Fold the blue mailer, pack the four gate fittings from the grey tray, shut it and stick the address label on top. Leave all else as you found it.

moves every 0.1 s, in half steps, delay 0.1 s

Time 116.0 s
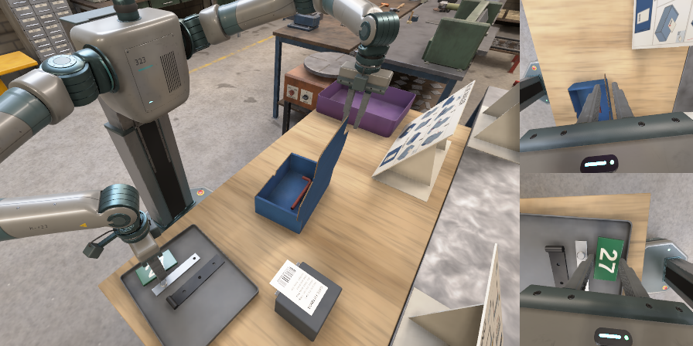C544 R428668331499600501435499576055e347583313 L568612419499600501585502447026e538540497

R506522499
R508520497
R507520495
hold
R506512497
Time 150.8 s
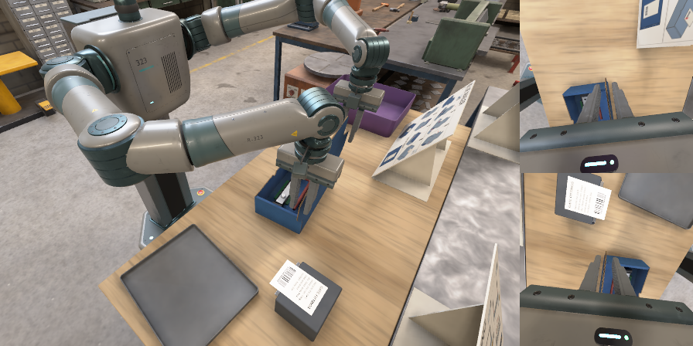C544 R523625349499600501415498552025e440565335 L567625419499600501585502447026e540545499

L494496499
L494494499
hold
hold
hold
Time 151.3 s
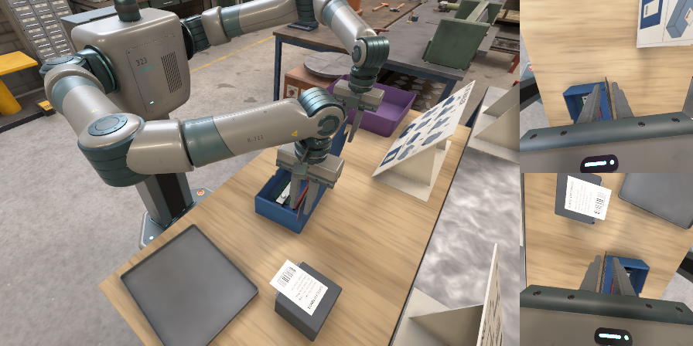C544 R523625349499600501415498552025e440565335 L567625419499600501585502447026e540545498

R498498500500500500475 L498498502500500500474
hold
hold
hold
R496498503498504500500 L496498503500496500500
R491498505498520500500 L489498506500480500500
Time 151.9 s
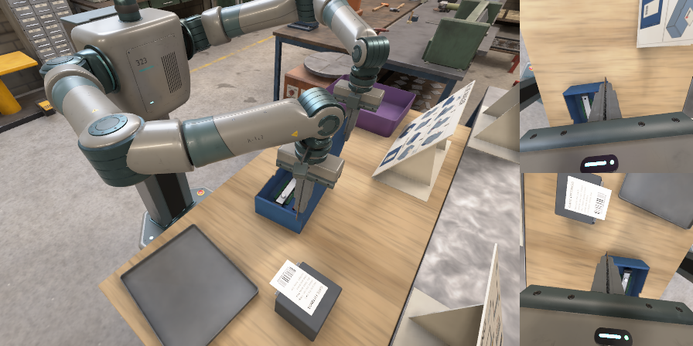C544 R523625349499600501415498552002e440565335 L567625419499600501585502447002e540545498

R482498513498540500500 L481498509500460500500e496488503
R477498522498562500500 L470498513500438500500
R472498529498578500500 L461498512500422500500
R473498534498590502500 L457498509502410500500
R476498540500596502500e498496498 L452498503502406500500e491476495
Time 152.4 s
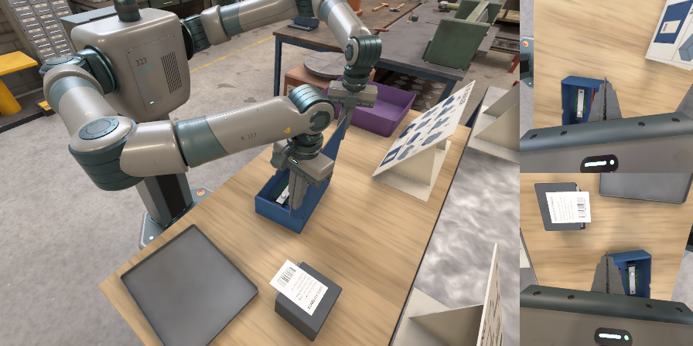C544 R520625352500600501438499578002e437566333 L562625421499600500598501480002e539542501

R481498545500600500500 L451498497500402500500e488470490
R485498547498600498500 L448498494500402498500e486466488
R489500548498598498500 L450500487497404496500e485468482
R495500547497594496500 L451500483497406496500e483468478
R497502547499590494500 L455502481495412495500e485474478
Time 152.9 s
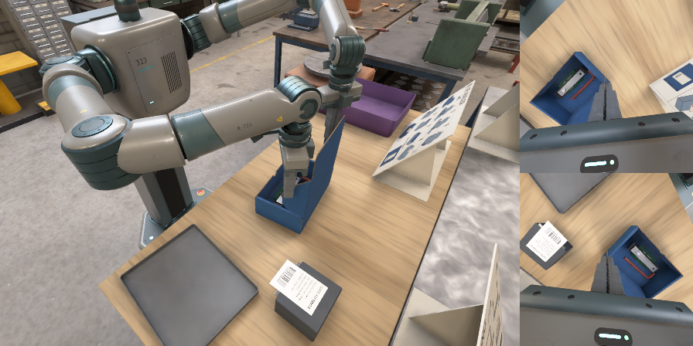C544 R517626361501600499502501600002e436564332 L553625420501600500588499547002e537535501

R499504545499584490500 L457504480493418493500e494492487
R496506543496576486500 L457506482488428490500
R494510539495564481500 L460510488484438486500
R487514532490544473500 L461516498481458481500e496488513
R478520526485524468500 L462520506478476473500e502496524
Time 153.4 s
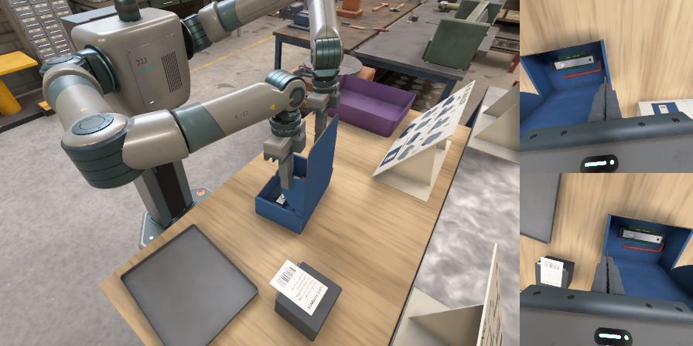C544 R516627369509599494554500584002e436563332 L546627417510599494552500586002e535530500

R471526521480508465500 L464526514477492467500e508508529
R468530519476500463500 L466532517476500463500e516526528
R470532517477496465500 L470534519478504463500e517532518
R472532516477496467500 L472534518481506467500
R478528513480496473500 L478530515483504470500
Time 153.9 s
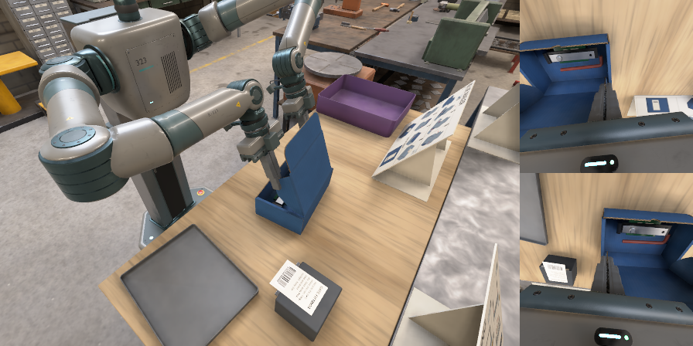C544 R511633373535591479558497582002e429566327 L540632419535591479547502588002e536531506

R481522511485498478500 L481526511487502478500
R487514508
R491506505495500495500 L490510503
L494504503500502500500
hold
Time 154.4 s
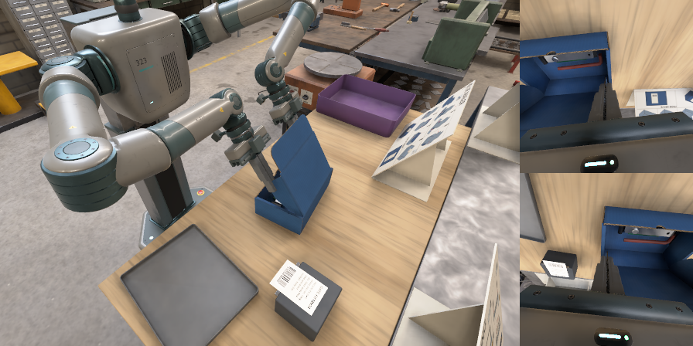C544 R509637374547584471556497583002e428571326 L537636421547583471548503587002e537535505

R499498504
hold
R498498502500500502514
hold
R498498502
hold
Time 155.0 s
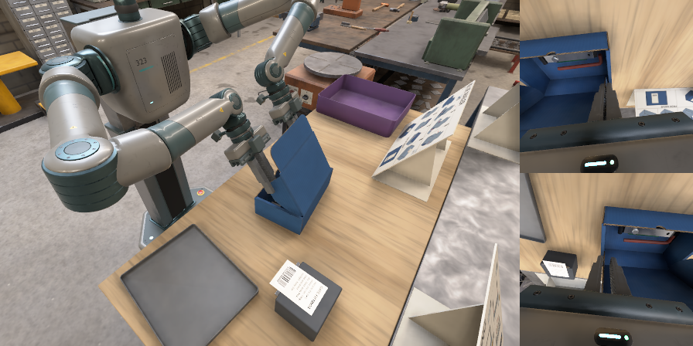C544 R509637374546584471556497583016e428571326 L537636421547583471549503587002e538536505

R487478506498498500500
R466442513496492503500
R452422515509492503500e461450482
R449428508531496503500
R455448497555504506500
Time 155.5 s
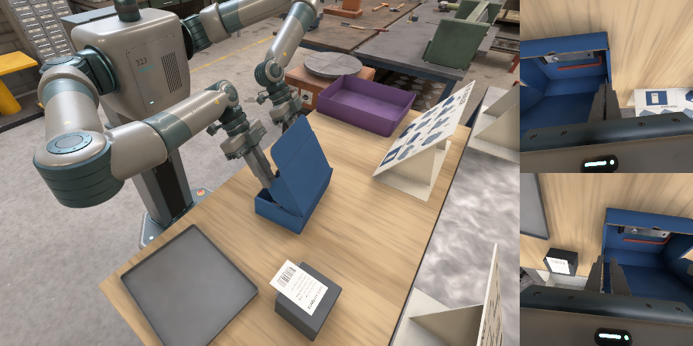C544 R505630376546584472554498584016e426566325 L537636421547583471549503587002e538535505

R462464488574510507500 L496502501
R465468483582514506514
R467470483584514506500
R469470482584514506500
R471470484584514506500
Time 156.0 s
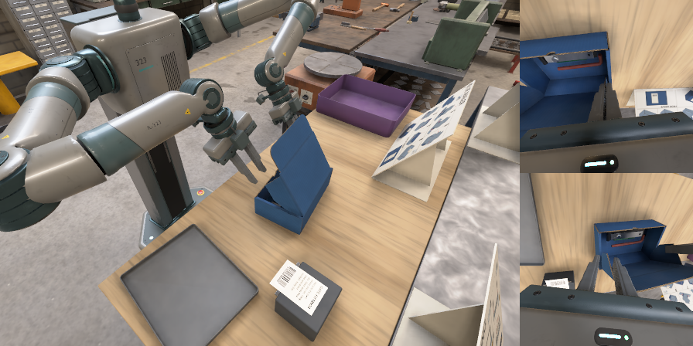C544 R497622374542590511559464572030e402569314 L537636421547583471549503587002e538536505

R477470483584514506500
R483470484584516506500
R492472485584516506500
R500472486584516506500
R510472488584514506500e470568504
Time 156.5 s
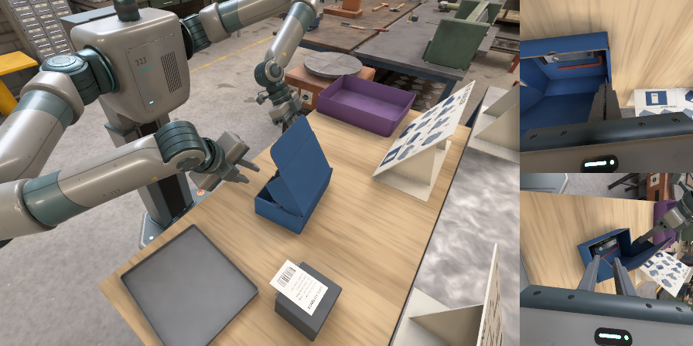C544 R493617371541572555568435534030e384582311 L537636421547583471549503587002e538536505

R519472489584514506500
R525474490584514506500
R529474492584514506500e507600521
R534476495581514504500e515620530
R535478503578514504500e518630540
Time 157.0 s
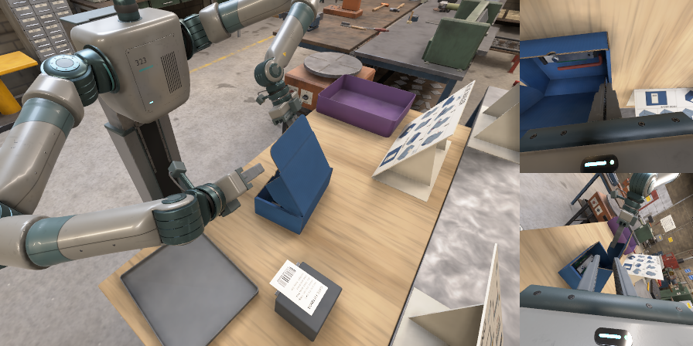C544 R496611368546533583572432487030e380597313 L537636421547583471549503587002e538536505

R538482521563512505500e529628546
R541488544e539608547
R546492564e550578539
R546494576e555548530
R538496567502500500500e545526519
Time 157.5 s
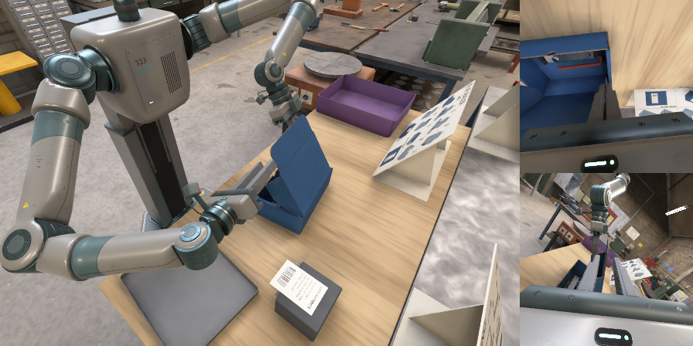C544 R504608372552501586572445457030e385619320 L537636421547583471549503587002e538536505

R523496545e530512512
Re515506506
hold
hold
hold
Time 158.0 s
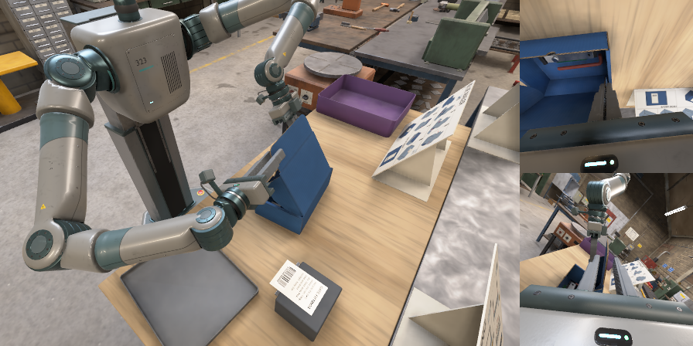C544 R509608381552500586572446457030e390622323 L537636421547583471549503587002e538536505

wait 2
Re501482492
Re500464484
Re499452478
R498500500e498446476
Re501444478
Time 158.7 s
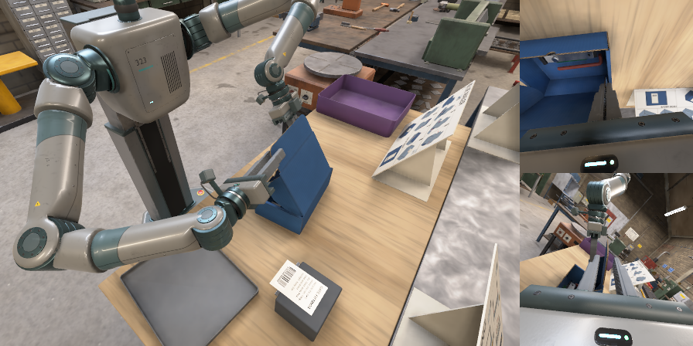C544 R509608381552500586572446457030e390618321 L537636421547583471549503587002e538536505

Re503444479
Re503446481
Re504460487
hold
hold
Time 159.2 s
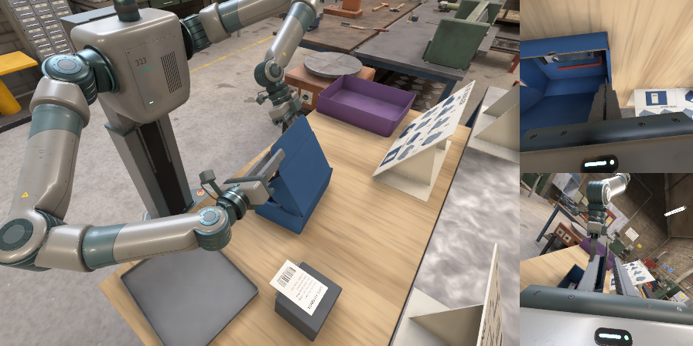C544 R509608381552500586572446457030e390607316 L537636421547583471549503587002e538536505

hold
hold
R498498502500500500470 L496502501500500502514
hold
hold
L500498502
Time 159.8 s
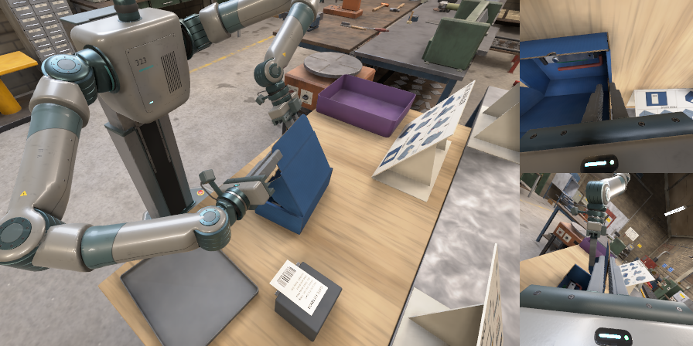C544 R510608381552500586572446457002e390606316 L537636421547583471549503587016e538536505

L495486507502502500500
L477454520504506499500e484460515
L462426532508514499500
L464424542513534506500
R496500503497500496500 L480442543520552513500
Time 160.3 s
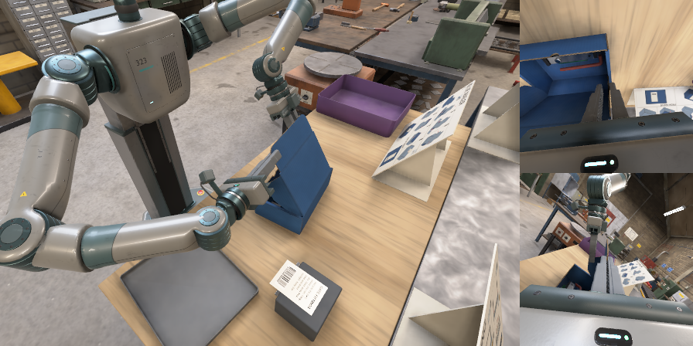C544 R510608381552500585572445456002e389606316 L534631423546584471551501586016e536531507

R493502505492500485500e499520506 L497462545523564521500
R491506507484500474500e494542513 L506472542524568523500
R485512510476500459500e491566524 L507476535522570523500e506526590
R484516513468500448500e493586533 L509476531520570523500e521560574
R482524513460500435500e492596542 L514478524522572523500e529574546
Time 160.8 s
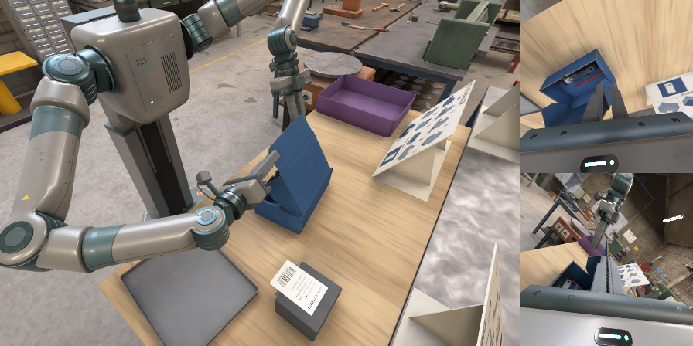C544 R508609381552500585564434461002e388611318 L533623431523593470581498558016e533525527

R482530513454500426500e490592542 L519480521524576525500
R480538513451500418500e490580540 L524480509526578524500
R480544513449500417500 L526480498526580524500
R484548513447500415500 L528478486526580524500
R487550510447500415500 L531480479526580524500
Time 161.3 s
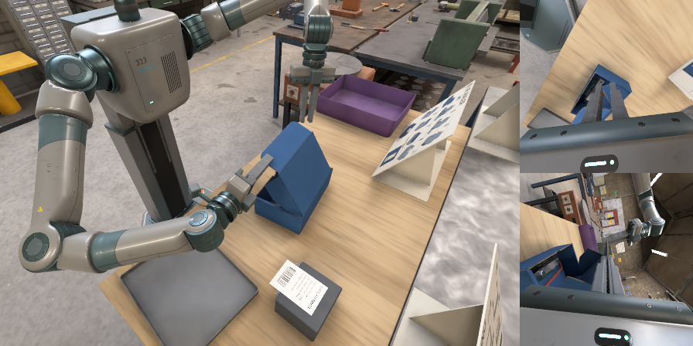C544 R504615384553500585522404486002e384628325 L537618434494598482599508510016e538536530

R491550507447500417500 L531482475526580524500
R495548505447500419500 L526486472526580524500e502528354
R500546502450500423500 L513490455521568521500e489516346
R502542502452500426500 L497496430516550514500e479512345
R504536499458500434500 L478506406509530507500e472512353
